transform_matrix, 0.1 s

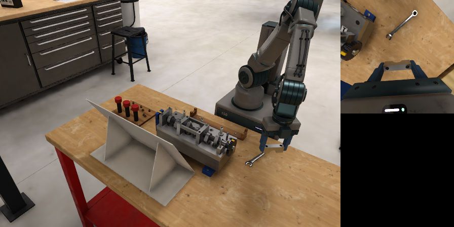R 447 264 166, 0 0 -100, -68 73 0, 71. Base. Camera 1190 402 783, -63 -52 -58, -64 77 0
matrix: -0.733 -0.680 0.003 0.447 -0.680 0.733 -0.001 0.264 -0.002 -0.003 -1.000 0.166; gripper: 0.071
base: 0.000 0.000 0.000

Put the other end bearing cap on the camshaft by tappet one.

matrix: -0.610 -0.792 -0.001 0.458 -0.792 0.610 -0.005 0.232 0.004 -0.002 -1.000 0.185; gripper: 0.061
